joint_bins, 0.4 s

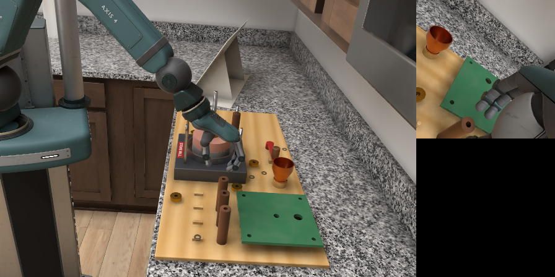R joints -61 19 115 8 0, 305 482 1063, 0 0 -100, 48 88 0, 34, tips 15 22 124, 24 71 125, 6 72 126. Torso joints 700. Base. Camera 1015 178 1556, -82 31 -49, 31 95 8

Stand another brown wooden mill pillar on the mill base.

128 129 128 127 128 91 128 128 128 128 128 128 128 128 128 128 128 128 128
